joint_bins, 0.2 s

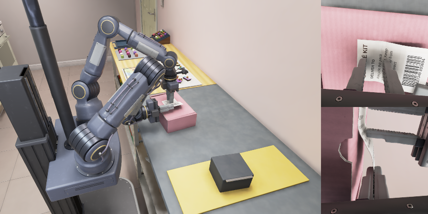R joints -29 60 15 130 36 -106 -127, 456 5 105, 100 2 2, -2 20 98, 0. L joints -31 34 -13 91 -14 61 31, 479 83 98, 2 0 -100, 8 -100 1, 26. Torso joints 467. Base. Camera 135 -818 708, 25 79 -56, 95 -31 0

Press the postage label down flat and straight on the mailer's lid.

128 128 128 128 128 128 128 28 129 130 128 130 128 124 128 61 128 128 128 128
